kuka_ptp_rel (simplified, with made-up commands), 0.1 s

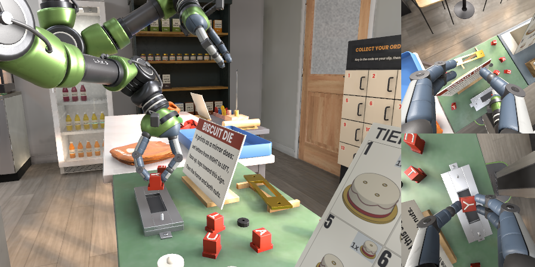R joints -60 3 80 -38 -84 -119, 319 44 96, -13 -32 -94, -99 8 11, 21, tips 0 -18 145, 12 20 146, -12 20 146. L joints 9 -3 125 54 -108 70, 494 159 352, 52 -22 -83, -39 -92 0, 42, tips 0 30 146, 12 -29 147, -12 -29 147. Torso joints 803. Base. Camera 344 -605 328, 12 97 -21, 99 -12 -2

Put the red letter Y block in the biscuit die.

R: PTP_REL {A1 0.03, A2 -0.62, A3 0.76, A4 -0.04, A5 0.97, A6 -1.53}
R: GRIP(6.3)
L: GRIP(42.5)
